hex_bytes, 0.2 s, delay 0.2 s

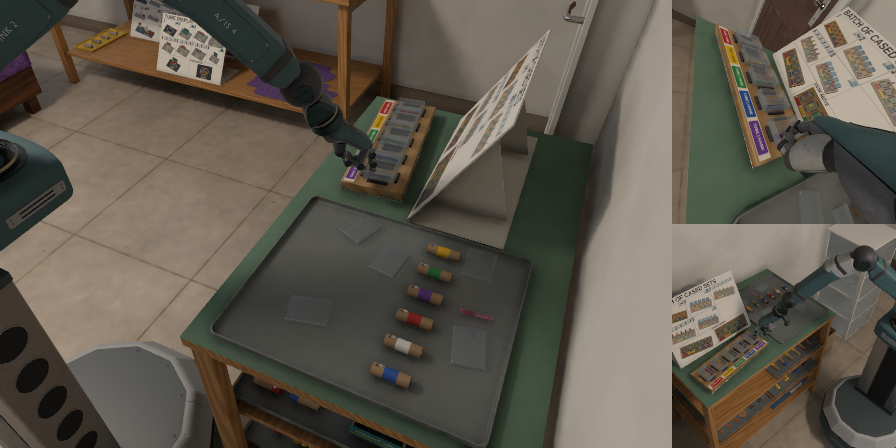R 22 635 839, -11 99 -3, 96 12 25, 0, tips 32 78 94, 29 109 122, 5 40 64. Base. Camera 694, 0 68 73, 100 0 0

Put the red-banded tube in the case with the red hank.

76B87B7C57FA80984DFFF800800800800800800800800800800800800
